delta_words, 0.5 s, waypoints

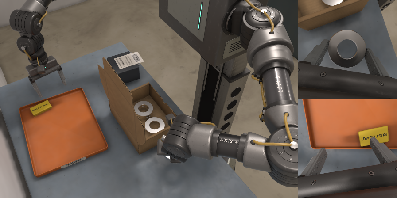R -405 859 808, 15 97 -19, -80 1 -60, 96. L 71 846 507, 2 89 46, 100 0 -5, 79. Base. Camera 1805, -1 76 65, 100 2 0

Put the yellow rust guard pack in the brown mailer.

R left 71 down 5 near 22 cw 1 L left 42 up 4 away 126 ccw 27 close 10 B500500500
